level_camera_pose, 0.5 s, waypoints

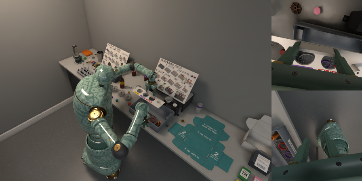R 45 976 713, 0 100 0, -74 0 -67, 38. L 145 1040 1171, -1 100 0, 72 1 -69, 79. Base. Camera 2008, 0 65 76, 100 0 0
R511744428500600500426500433038 L536760543499600500572501431079 B500500500

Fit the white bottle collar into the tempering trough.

R511744428500600501426500433038 L548768521500600500572500431069
